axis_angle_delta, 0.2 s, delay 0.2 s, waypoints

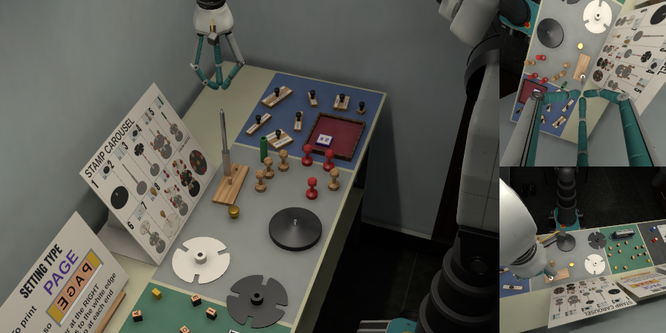R 621 -160 297, 0 0 -100, 100 -6 0, 6, tips 0 -12 198, 7 4 197, -7 4 197. Base. Camera 74 830 1140, 31 -64 -70, -91 -40 -4

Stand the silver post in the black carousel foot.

position: 0.0 0.0 -9.7; rotation: 0.62 0.03 -0.79 0.8; gripper: 2.1; thumb: 0.0 -0.4 0.1; index: 0.7 0.4 0.3; middle: -0.7 0.4 0.3
base: 0.0 0.0 0.0
